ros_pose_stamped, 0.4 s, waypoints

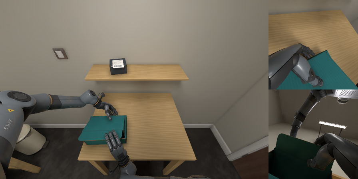R 380 142 942, 85 51 14, -16 0 99, 32, tips 17 23 123, 26 72 125, 6 70 124, -15 72 121. L 549 154 886, -61 -53 -59, -76 19 62, 83, tips 17 3 123, 28 -96 125, 6 -96 124, -17 -96 121. Base. Head 0 42. Camera 133 0 1521, 74 0 -67, 0 -100 0
right_pose: {position: {x: 0.3805, y: 0.1419, z: 0.9418}, orientation: {x: 0.299, y: 0.583, z: 0.642, w: 0.399}}
right_gripper: {position: 0.0320}
right_thumb: {thumb_x: 0.0168, thumb_y: 0.0226, thumb_z: 0.1232}
right_index: {index_x: 0.0258, index_y: 0.0720, index_z: 0.1248}
right_middle: {middle_x: 0.0056, middle_y: 0.0703, middle_z: 0.1244}
right_ring: {ring_x: -0.0148, ring_y: 0.0718, ring_z: 0.1209}
left_pose: {position: {x: 0.5486, y: 0.1542, z: 0.8860}, orientation: {x: 0.634, y: -0.625, z: -0.035, w: 0.454}}
left_gripper: {position: 0.0826}
left_thumb: {thumb_x: 0.0167, thumb_y: 0.0031, thumb_z: 0.1234}
left_index: {index_x: 0.0281, index_y: -0.0959, index_z: 0.1250}
left_middle: {middle_x: 0.0056, middle_y: -0.0962, middle_z: 0.1244}
left_ring: {ring_x: -0.0170, ring_y: -0.0960, ring_z: 0.1208}
base: {forward: 0.0000, left: 0.0000, turn_left: 0.000}
head: {pan: 0.000, tilt: 0.734}

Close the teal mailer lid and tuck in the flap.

right_pose: {position: {x: 0.3765, y: 0.1419, z: 0.9438}, orientation: {x: 0.316, y: 0.590, z: 0.633, w: 0.389}}
right_gripper: {position: 0.0457}
right_thumb: {thumb_x: 0.0168, thumb_y: 0.0136, thumb_z: 0.1232}
right_index: {index_x: 0.0267, index_y: 0.0804, index_z: 0.1248}
right_middle: {middle_x: 0.0056, middle_y: 0.0803, middle_z: 0.1244}
right_ring: {ring_x: -0.0158, ring_y: 0.0802, ring_z: 0.1210}
left_pose: {position: {x: 0.5490, y: 0.1544, z: 0.8861}, orientation: {x: 0.632, y: -0.630, z: -0.033, w: 0.451}}
left_gripper: {position: 0.0831}
left_thumb: {thumb_x: 0.0166, thumb_y: 0.0031, thumb_z: 0.1233}
left_index: {index_x: 0.0278, index_y: -0.0962, index_z: 0.1249}
left_middle: {middle_x: 0.0056, middle_y: -0.0964, middle_z: 0.1244}
left_ring: {ring_x: -0.0169, ring_y: -0.0933, ring_z: 0.1212}
head: {pan: -0.002, tilt: 0.733}
